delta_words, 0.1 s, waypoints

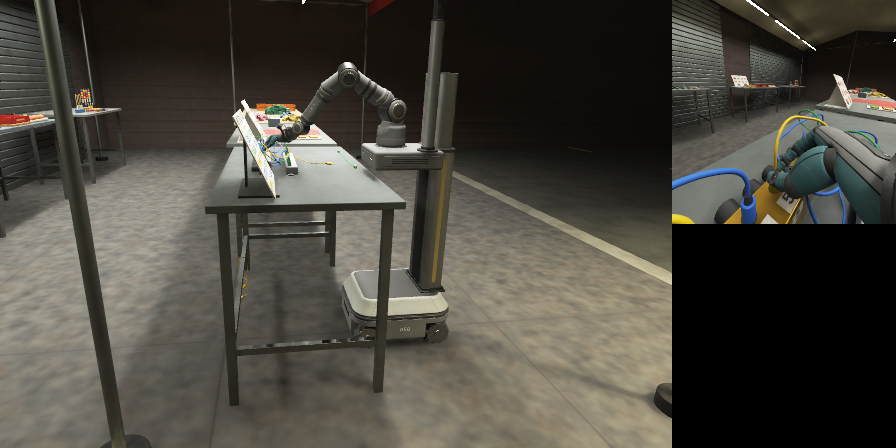R -333 295 2056, -69 70 -17, -39 -16 91, 0, tips 16 32 104, 14 47 105, 6 37 57. Base. Camera 1203, 1 31 95, 100 -2 0

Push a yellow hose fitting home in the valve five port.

R up 2 away 1 tipaway 0 open 14t496488501i499510501m500499503 B500500500
